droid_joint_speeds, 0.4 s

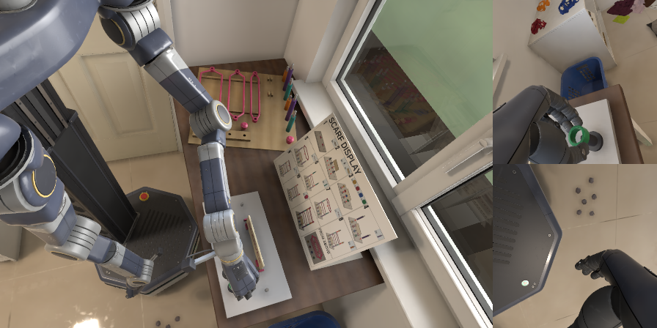R joints 70 1 -72 17 -10 -38 31, 66 -225 464, -81 12 -58, 50 -38 -78, 96, tips 15 -12 123, 21 106 124, 4 106 125, -13 107 122, -28 104 102. L joints -20 47 -61 57 23 -55 31, 462 -210 827, -4 3 -100, -74 67 4, 21, tips 15 -28 124, 21 -65 125, 4 -65 125, -12 -60 122, -28 -61 109. Torso joints 636. Base. Camera 425 -333 1656, -1 53 -85, 97 22 12

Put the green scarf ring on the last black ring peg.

[0.00, 0.00, 0.00, 0.00, 0.00, 0.00, 0.00, 0.00, 0.000, 0.000, 0.000, 0.000, 0.000, 0.000, 0.000, 0.000, 0.000, 0.000, 0.000, 0.000, 0.000, 0.000, 0.000, -0.01, -0.01, -0.01, -0.02, -0.03, 0.02, 0.01, 0.93, 0.000, 0.000, 0.000, 0.000, 0.000, 0.000, 0.000, 0.000, 0.000, 0.000, 0.000, 0.000, 0.000, 0.000, 0.000, 0.000, 0.000, 0.000, 0.000]
